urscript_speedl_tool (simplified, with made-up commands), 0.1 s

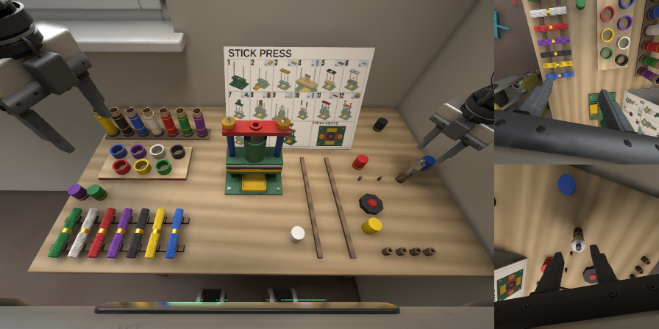R 471 398 319, 0 100 0, 49 0 -87, 41. L -259 226 232, 0 100 -1, 33 1 94, 70. Base. Head 0 55. Camera 535, 0 82 57, 100 0 0

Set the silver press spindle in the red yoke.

right: speedl(in_tool([-0.019, 0.013, 0.074, 0.00, 0.00, 0.00]), a=5)
right: rq_move(160)
left: speedl(in_tool([0.000, 0.000, 0.000, 0.00, 0.00, 0.00]), a=5)
left: rq_move(93)
set_base([0.000, 0.000, 0.00])
set_head([0.00, 0.00])
